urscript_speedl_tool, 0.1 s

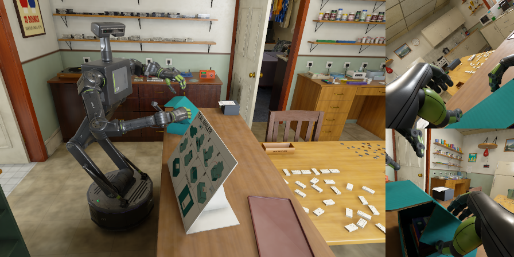R -51 551 1261, 10 67 74, 79 -51 35, 61, tips 15 10 124, 21 87 125, 4 85 125, -13 82 122, -28 81 109. L -74 426 1385, 52 82 -23, -75 57 35, 47, tips 15 -16 124, 21 -78 125, 4 -78 125, -13 -78 122, -27 -81 109. Base. Camera 1538, 1 44 90, 100 -3 0

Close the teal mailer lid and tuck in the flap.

speedl(in_tool([-0.004, -0.003, -0.004, 0.00, 0.00, 0.00]), a=5) # right
rq_move(92) # right
set_thumb([0.000, 0.000, 0.000]) # right
set_index([0.000, 0.000, 0.000]) # right
set_middle([0.000, 0.000, 0.000]) # right
set_ring([0.000, 0.000, 0.000]) # right
set_little([0.000, 0.000, 0.000]) # right
speedl(in_tool([0.049, 0.079, 0.086, 0.00, 0.00, 0.00]), a=5) # left
rq_move(130) # left
set_thumb([0.000, 0.000, 0.000]) # left
set_index([0.000, 0.000, 0.000]) # left
set_middle([0.000, 0.000, 0.000]) # left
set_ring([0.000, 0.000, 0.000]) # left
set_little([0.000, 0.000, 0.000]) # left
set_base([0.000, 0.000, 0.00])
